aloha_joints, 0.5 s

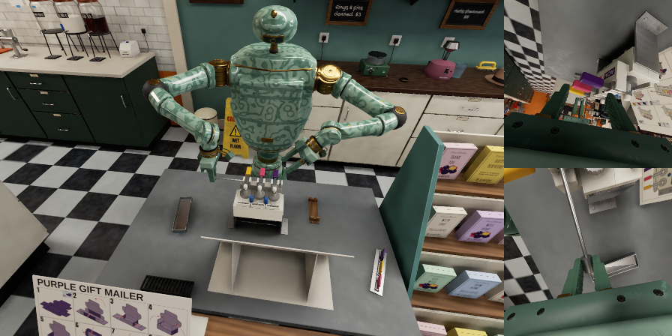R joints 98 42 -106 106 -118 91 -53, 449 -194 192, -1 0 -100, 100 0 -1, 17. L joints 65 61 -76 131 93 -50 2, 376 96 231, 17 -72 -68, 97 25 -1, 61. Torso joints 385. Base. Camera 1133 56 858, -75 -10 -66, -14 99 1
[1.126, 1.066, -1.321, 2.284, 1.627, -0.876, 0.029, 0.55, 1.706, 0.742, -1.844, 1.855, -2.067, 1.587, -0.933, 0.15, 0.385, 0.000, 0.000, 0.000]

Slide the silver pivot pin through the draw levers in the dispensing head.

[1.126, 1.066, -1.321, 2.284, 1.627, -0.875, 0.028, 0.55, 1.687, 0.600, -1.814, 1.815, -2.070, 1.602, -0.836, 0.08, 0.385, 0.000, 0.000, 0.000]
